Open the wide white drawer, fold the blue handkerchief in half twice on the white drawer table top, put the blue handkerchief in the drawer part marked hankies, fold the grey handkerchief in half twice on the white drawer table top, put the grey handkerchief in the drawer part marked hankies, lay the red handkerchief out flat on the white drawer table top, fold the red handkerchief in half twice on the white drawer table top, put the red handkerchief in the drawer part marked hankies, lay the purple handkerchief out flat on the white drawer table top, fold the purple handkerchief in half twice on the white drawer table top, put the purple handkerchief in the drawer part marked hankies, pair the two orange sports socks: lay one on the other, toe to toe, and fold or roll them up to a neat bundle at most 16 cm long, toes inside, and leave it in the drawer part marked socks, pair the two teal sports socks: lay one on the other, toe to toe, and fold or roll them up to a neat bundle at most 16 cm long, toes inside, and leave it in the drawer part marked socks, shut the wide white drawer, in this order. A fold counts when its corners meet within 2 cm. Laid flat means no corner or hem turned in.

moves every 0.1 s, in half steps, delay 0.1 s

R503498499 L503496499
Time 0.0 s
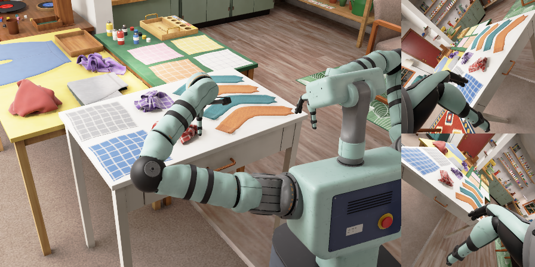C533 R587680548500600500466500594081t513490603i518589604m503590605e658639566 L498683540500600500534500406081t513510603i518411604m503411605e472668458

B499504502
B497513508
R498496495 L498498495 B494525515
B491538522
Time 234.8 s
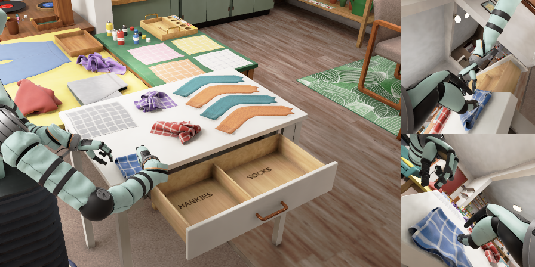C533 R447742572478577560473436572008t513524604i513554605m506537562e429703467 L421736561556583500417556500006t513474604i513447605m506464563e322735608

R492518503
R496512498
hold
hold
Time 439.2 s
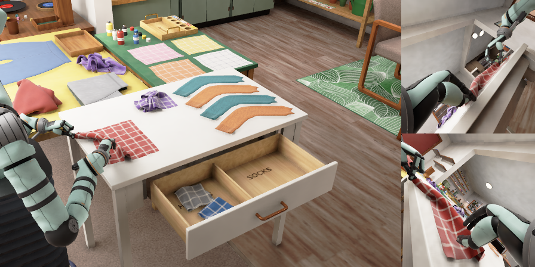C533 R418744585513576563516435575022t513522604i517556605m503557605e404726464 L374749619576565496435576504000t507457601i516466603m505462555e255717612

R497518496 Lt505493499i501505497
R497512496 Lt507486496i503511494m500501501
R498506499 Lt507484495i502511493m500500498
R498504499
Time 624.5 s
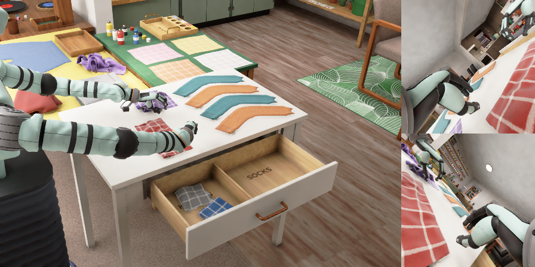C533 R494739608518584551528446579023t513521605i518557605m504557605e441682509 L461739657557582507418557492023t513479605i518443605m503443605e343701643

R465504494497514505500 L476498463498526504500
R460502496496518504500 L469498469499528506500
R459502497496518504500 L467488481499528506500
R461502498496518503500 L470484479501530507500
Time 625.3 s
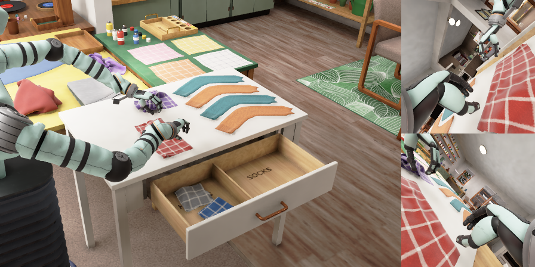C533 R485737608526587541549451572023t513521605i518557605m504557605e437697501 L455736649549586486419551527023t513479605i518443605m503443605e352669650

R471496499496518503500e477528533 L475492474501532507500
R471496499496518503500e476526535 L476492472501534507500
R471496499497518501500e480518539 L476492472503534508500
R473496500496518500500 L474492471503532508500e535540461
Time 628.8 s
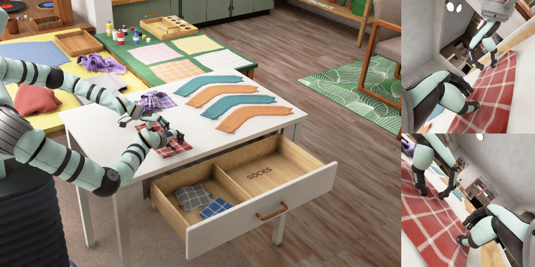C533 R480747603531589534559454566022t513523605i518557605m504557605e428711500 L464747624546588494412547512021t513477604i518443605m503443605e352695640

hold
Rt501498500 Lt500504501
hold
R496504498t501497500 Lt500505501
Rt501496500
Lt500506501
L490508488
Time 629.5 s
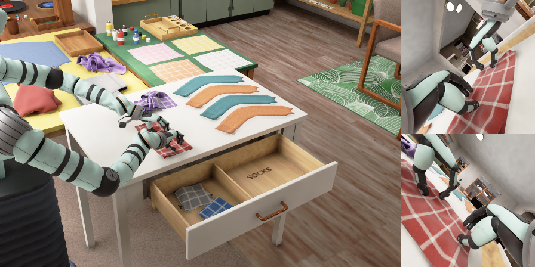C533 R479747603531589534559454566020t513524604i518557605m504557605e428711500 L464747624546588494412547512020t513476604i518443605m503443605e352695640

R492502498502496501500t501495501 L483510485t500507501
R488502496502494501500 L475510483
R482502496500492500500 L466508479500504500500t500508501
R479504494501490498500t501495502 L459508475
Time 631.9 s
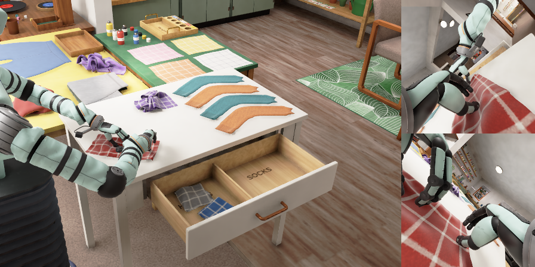C533 R454747602512588546521452585023t513521604i518557605m504557605e435702489 L426747599546588488415547525022t513478604i518443605m503443605e320711645

R464508500499486502500 L466510470499506502500t502509502
R462508499499486502500t501494501 L466510470
R462508499500486500500 L466508470500504500500
R461506498500486500500 L468508471500506500500
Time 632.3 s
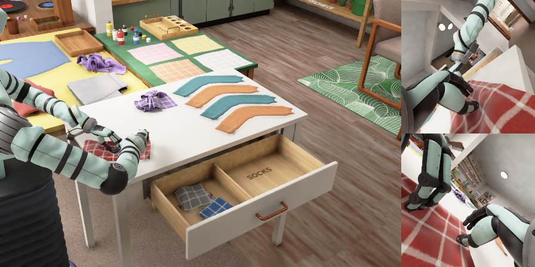C533 R446747603507588547512452587022t513523605i518557605m504557605e437699489 L419747593545588486417548528021t512477605i518443605m503443605e315714644

R459508497500486500500t500493500 L466510470499506502500t502511501
R458508499499486502500 L467508468499506502500
R456508498499484502500 L469508469499506502500t502512501
R456506498500484500500 L469508469500506500500t503512501
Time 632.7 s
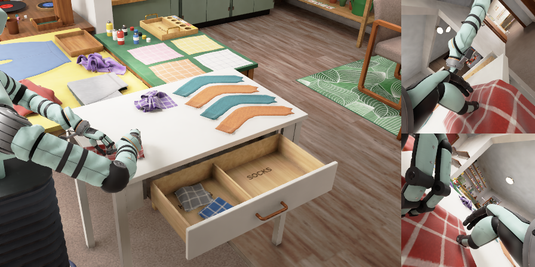C533 R439747603502588547504453588022t513522604i518557605m504557605e438697490 L413747588545588484417547531021t512477605i518443605m503443605e312715643

R456506498500486500500 L469510469500506500500
R458506499500486500500 L470510470
R465508498499488502500 L476508477499504502500
R475508496499492502500 L482508482t504512501
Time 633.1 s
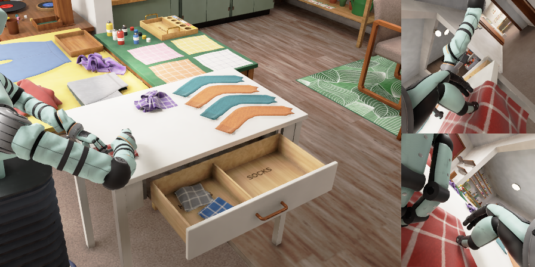C533 R430747603498588548494452588024t513521604i518557605m504557605e439695491 L408747582544588483418547533022t511477604i518443605m503443605e309718641

R486508497
Rt499495501 Lt505512501
hold
hold
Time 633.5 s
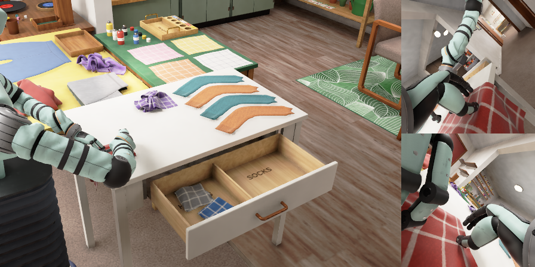C533 R428747603496588547492453588023t513521604i518557605m504557605e439694492 L407747581544588482419547534023t511478604i518443605m503443605e308718641

Rt499496501 Lt506511502
hold
hold
Lt507511502
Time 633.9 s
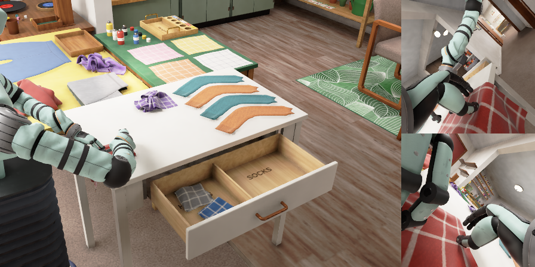C533 R428747603496588547492453588023t513521604i518557605m504557605e439694492 L407747581544588482419547534022t511478604i518443605m503443605e308718641

Rt499496501 L496510496
hold
Lt507511501
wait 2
R504508502 L503510499t507512501
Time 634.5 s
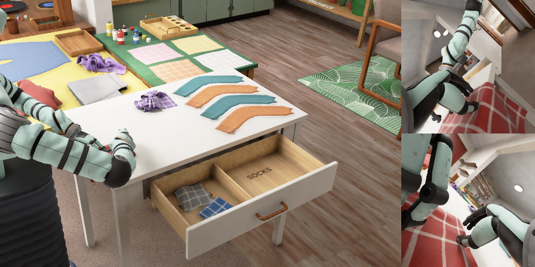C533 R428747603496588547492453588023t513522605i518557605m504557605e439694492 L406747581544588482419547534022t512477604i518443605m503443605e308718641

R510506507 L510508503
R517508511 L519510507t507511501
R524508514t496497501 L524512510
R529508514t494497500 L528512512t502509501
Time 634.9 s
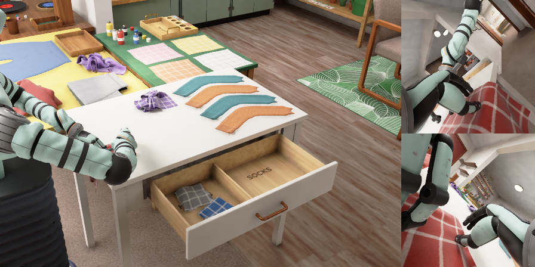C533 R430747604496588547492453588023t516521605i518557605m504557605e440693494 L409747582544588482419547534024t517480605i518443605m503443605e311717642

R529508514t493497500 L527510513t500509501
R527508513t492497500 L527510513t498509501
R527506513t491497500 L527510513t497508501
R527506513t491497500 L525510512t496508501
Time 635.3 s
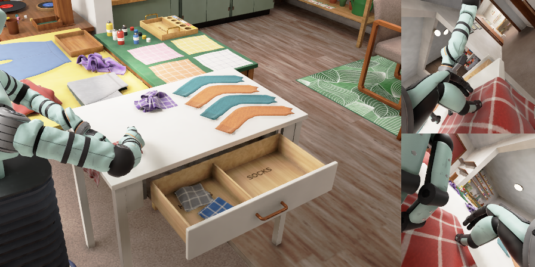C533 R437747608495588547492453588022t516522605i518557605m504557605e442687500 L416747586543588482419547534023t518479604i518443605m503443605e317714644

R525506512t492497500 L525510512t496508501
R525506512 L525510512t496508501
R526506511 L525510512t496508501
R526506511t497496500 L527510513t496508501
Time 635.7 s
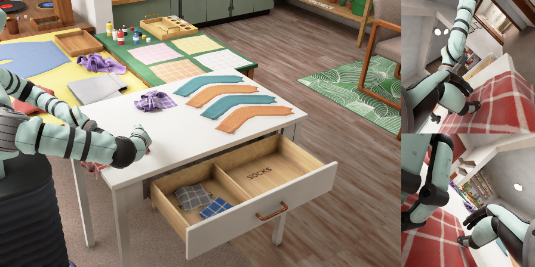C533 R442747611496588547492453588022t510522604i518557605m504557605e442685504 L421747588543588482419547534022t515478604i518443605m503443605e320712645

R523506512 L526510511
R518506509t498496500 L520508510t497508502
R512506504t499496501 L513508506
R504504500t500496501 L505510503
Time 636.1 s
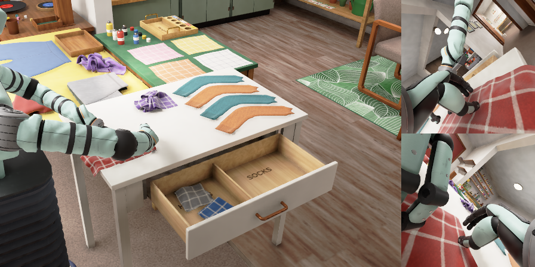C533 R448747613496588547492453588022t510523604i518557605m504557605e442682509 L426747591543588482419547534022t513478604i518443605m503443605e325709645

Rt500495501
Rt501496501
L499510497
Rt501496501
Lt497508500
Rt502496500
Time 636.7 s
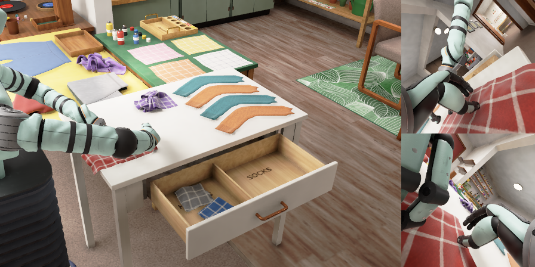C533 R449747614496588547492453588022t511522605i518557605m504557605e442681509 L427747592544588482419547534022t513478605i518443605m503443605e326709646

R496494496 L498500499
R496482496 L498486499
R495474497t501500500 L497476496
R493472496t500503500 L495472493t501497500e524468514
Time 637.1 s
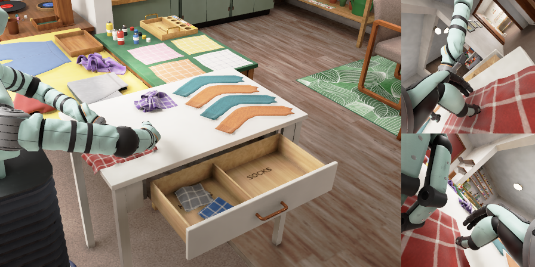C533 R449744614496588547492453588026t513519605i518557605m504557605e442680509 L428745592543588482418547534029t510485605i518443605m503443605e326708646

R492472494 L494472495t502494500e526466515
R494476495 L496474496t502494499e523472512
R495488497 L497486496
R495498497 Lt501498500
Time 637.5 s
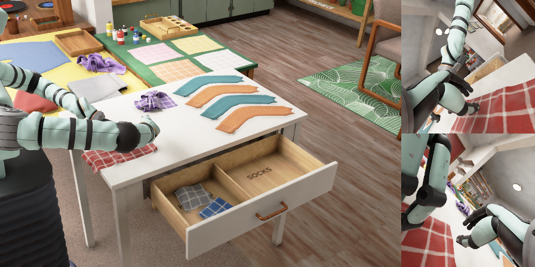C533 R449738614496588547492453588023t513521605i518557605m504557605e444675507 L428739592544588482419547534024t512479605i518443605m503443605e327704649

hold
hold
hold
L496500496
hold
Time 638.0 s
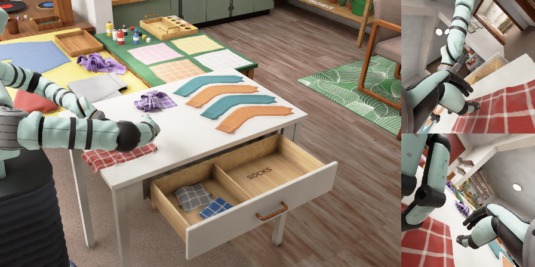C533 R449738614496588547492453588023t513522605i518557605m504557605e444674508 L427739592544588482419547534023t512478605i518443605m503443605e327704649

R493504496
hold
hold
hold
R491500478502502501500t500495500i500505500m500506500 L475500501499500497500t500505500i500495500m500495500
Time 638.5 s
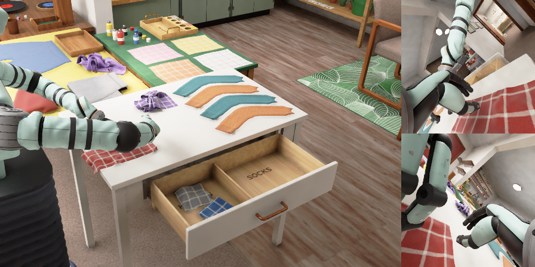C533 R449738614496588547492453588023t513522605i518557605m504557605e444675508 L427739592544588482419547534023t512478605i518443605m503443605e327704649

R487498455504502502500t500489500i500511500m500511500 L451496509498500495500t500511500i500489500m500489500
R478496437506504501500t500484500i500516500m500516500 L433492513497498492500t500516500i500484500m500484500
R472494426508506502500t500487500i500513500m500513500 L422494513497498492500t500513500i500487500m500487500
R466496425508504502500 L421496510496498491500
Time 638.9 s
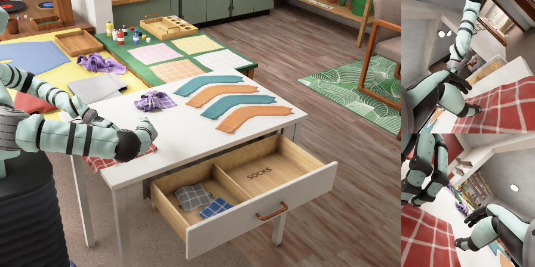C533 R448737606497587549494451587042t513512605i518567606m504567605e445678497 L419737594547586481420551533042t512487605i518433605m503433605e317706650

R461498429508504502500m500503500 L430496505496496491500
R454500439508504502500 L444498501496496491500
R444502446508504502500 L454500497496498489500
R431504450513506502500 L465502489496498489500
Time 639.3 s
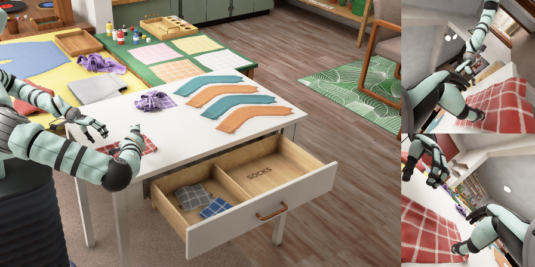C533 R440735591499584554497446584057t513505605i518574606m504575605e441688477 L404736596553582480423557529057t512495605i518426605m503426605e298708649

R421504452515508501500 L472504484496498487500
R410504453518508500500e427584450 L479504479496498487500
R401506453518506500500e413582454 L485504477496496487500
R406506455518508500500e404576459 L487504476496496487500
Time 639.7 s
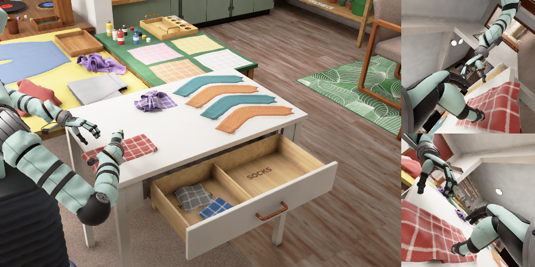C533 R425735581502578562502438578057t513504605i518574606m504575605e426706461 L399736593561577478428564526057t512496605i518426605m503426605e288714643

R416504458518508500500e402562463 L484504479496496487500
R438508458516508499500e413542468 L476506486496498487500
R462514459514506498500e428526471 L467512495497498487500
R479524461513506500500e440516477 L462524504496496489500
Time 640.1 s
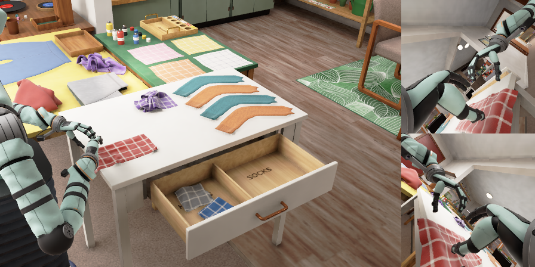C533 R408736572507570571506428570057t513504605i518574606m504575605e402719450 L395736589569569477434572522057t512496605i518426605m503426605e281720633

R491534464511506501500 L464536509496498491500
R496540476 L477538506
R497540492 L492538503
R499540502 L503540499
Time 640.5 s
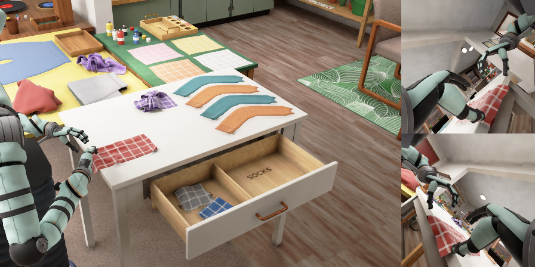C533 R406742565509564576508424564058t513504605i518574606m504575605e389722444 L389742591573564477439577519057t512496605i518426605m503426605e272721625

R500540504 L504542497
R497534505 L504534497
R498524504 L502522496
R497512501 L500512496
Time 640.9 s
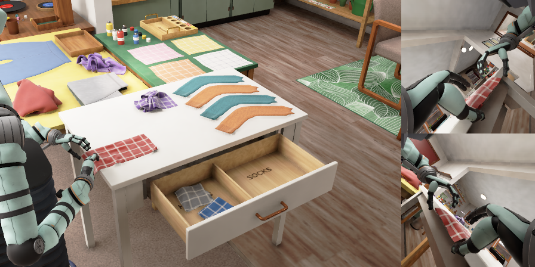C533 R406750566509564576508424564058t513504605i518574606m504575605e385724446 L390750591573564477439577519057t512496605i518426605m503426605e273724622

hold
hold
hold
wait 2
R498502499 L499500502
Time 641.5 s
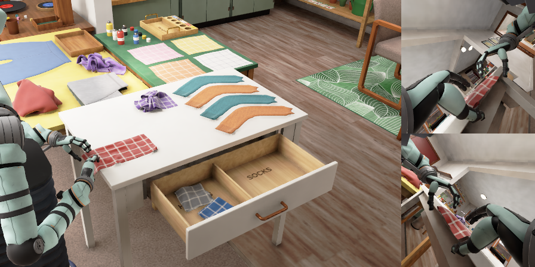C533 R406751566509565576508424564058t513504605i518574606m504575605e385725447 L390751590573564477439577519057t512496605i518426605m503426605e273724621

R500502500 L500500504
L498500504
hold
hold
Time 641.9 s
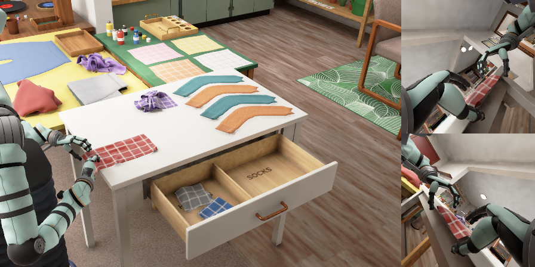C533 R406751566509565576508424564058t513504605i518574606m504575605e386725447 L391751591573564477439577519057t512496605i518426605m503426605e274724622

hold
R496488494t500505500i500495500m500494500 L496490498t500497500i500506500m500506500
R497474492t500510500i500490500m500489500 L492476498t500491500i500512500m500511500
R497464492t500511500i500489500m500488500 L492464498t500490500i500512500m500512500
R496460494t500510500i500489500m500488500 L493458501t500491500i500511500m500512500
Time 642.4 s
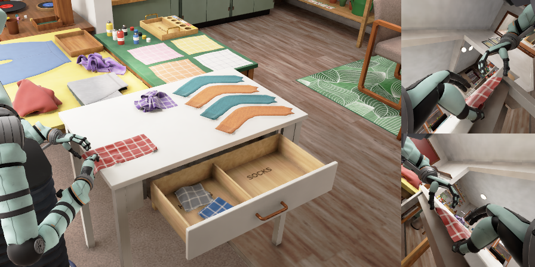C533 R406748566509565576508424564049t513508605i518570606m504569605e386724446 L390748591573564477438576519049t512493605i518431605m503431605e273723623

R499460497t500509500i500494500m500495500 L496460503502500501500t500491500i500505500m500505500
R505462503496500500500t500503500i500495500m500496500 L504462506503500504500t500501500i500501500m500501500
R524464519490498502500i500498500m500499500 L526464515502500510500t501495499i500504499m500503499
R543468535486498502500t500504499i500495499m500497499 L550468525504500513500t500497500i500502500m500502500
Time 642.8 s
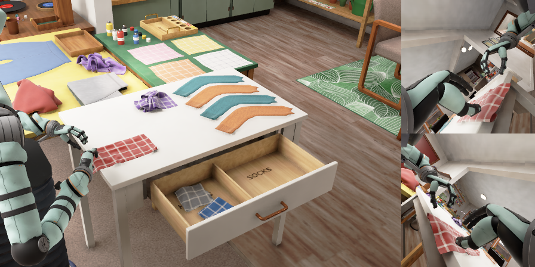C533 R407739565509566575509425565028t513519605i518560606m504559605e392721444 L390739592572566477437575520030t512483605i518440605m503440606e273720628

R554480545484498501500t500502500i500499500m500499500 L564480529505502516500t500494499i500502500
R556492550482498500500t500502500 L568492529505502516500t501490498i500505499m500503499
R560500554484498501500 L573500532505500516500t500499500i500500501m501500500
R564504559484498501500 L579504535505500516500i500499500m500499500
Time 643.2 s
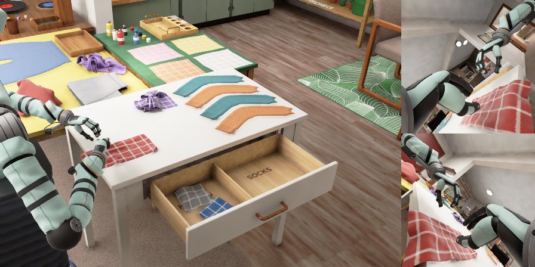C533 R420735576507575565508434575024t513521605i518557606m504558605e418712457 L405735599562575480428566523019t513476604i518445605m503444605e296712646

R565506562484500501500 L581508534505502516500
R564508561483500503500 L580510533505502516500i500499500
R554512554483498503500 L571512529505502516500
R541512543484498501500 L556512521506500514500
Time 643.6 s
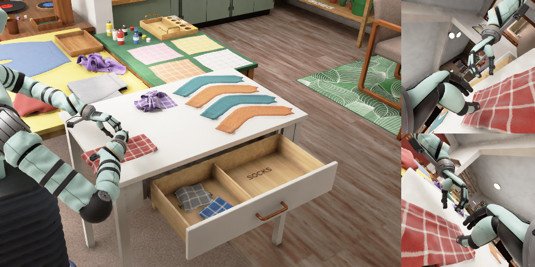C533 R433737588506582557509443582024t513521605i518558606m504558605e431704470 L421737606554582482422557526024t513479605i518443605m503442605e312704652

R525512526487498500500 L532512512505500512500
R508514511489500499500 L511516501504502511500
R497518501494500499500 L500518496
R495522497 L497522496
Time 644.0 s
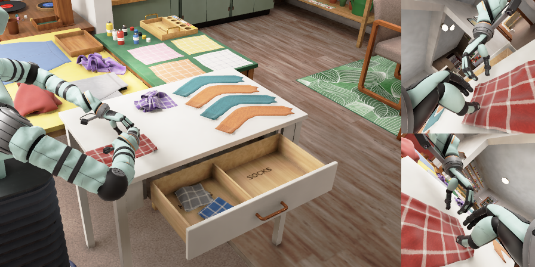C533 R440740595505587548508452587024t513521605i518558606m504558605e438696480 L430740610546588484417548528024t513479605i518443605m503442605e324696654

R495526497 L496528496
R494528499 L496528496
R494524499 L496522496
R495516497 L496516496
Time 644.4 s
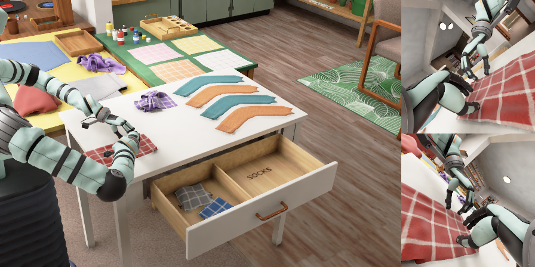C533 R440745595505588547508452588024t513521605i518558606m504558605e436699481 L430745611545588484417548529024t513479605i518443605m503442605e325699653

R496510498 L496510496
hold
hold
Rt500498500
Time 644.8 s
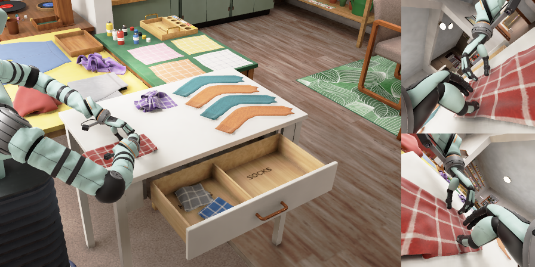C533 R440747595505588547508452588023t513522604i518558606m504558605e436700481 L430747610545588484417548529023t512477604i518443605m503442605e324700652

Lt500503500
Rt500497500
R495502497
Lt501504501
Rt499496501
R495502497 L496504496t501504501
R487502494 L489504490t500505501
R481504488 L482504487
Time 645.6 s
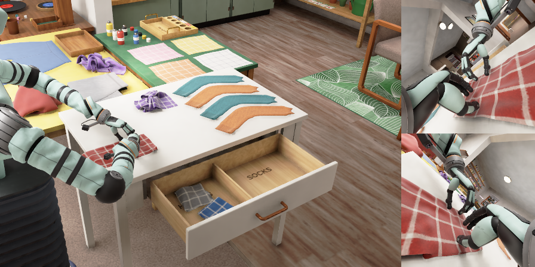C533 R440747595505588547508452588023t512522604i518558606m504558605e436700481 L430747610545588484417548529023t513477604i518443605m503442605e325700652

R473504482 L474504480
R468502479t501496501 L467504477t501506501
R466504479t501495501 L465504476e496506498
R465504480 L467504477e499504497
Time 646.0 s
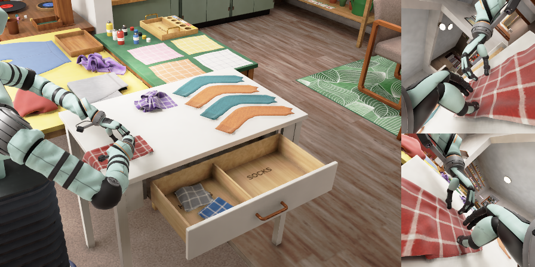C533 R435747592505588547508452588024t512522605i518558606m504558605e434702478 L425747607545588485417548529023t512478604i518443605m503442605e320703652

R465504480t502496500 L468506475500500500500e497506496
R466504479t502496500 L467506477t501506501e496508496
R466504479 L467504477
R465504480t502495501 L467504477
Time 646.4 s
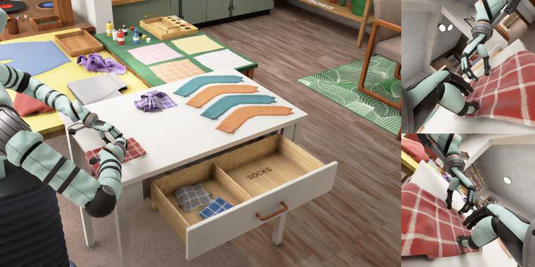C533 R428747587505588547508452588024t513521604i518558606m504558605e430706473 L419747602545588485417548529024t513478604i518443605m503442605e315705651

R466504479 L467506477
R466504479 L467506477
R466504479 L467506477
R468504479 L467506477
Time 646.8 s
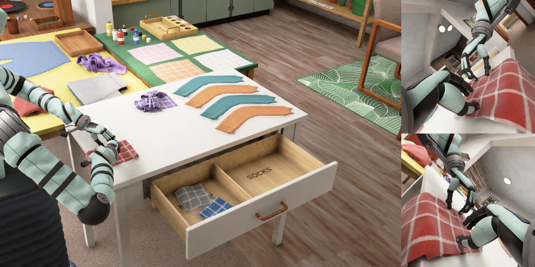C533 R421747583505588547508452588024t513521604i518558606m504558605e426710468 L411747598545588485417548529024t512479604i518443605m503442605e308709649

R468504479 L467506477
R468504479t500496501 L469504478
R474504485 L475504483t501507501
R481504488 L482506487
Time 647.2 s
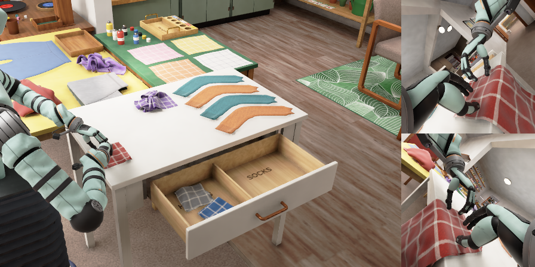C533 R415747579505588547508452588024t513521605i518558606m504558605e423711464 L406747594545588485417548529024t513479604i518443605m503442605e304711647

L488506492
R495504497t500496500
hold
hold
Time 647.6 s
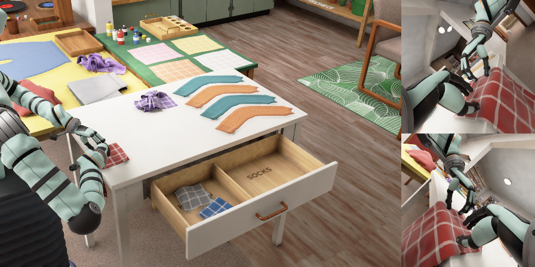C533 R414747578505588547508452588024t513521604i518558606m504558605e421712463 L405747593545588485417548529024t512479604i518443605m503442605e303712647

Lt502506501
R496504498
hold
hold
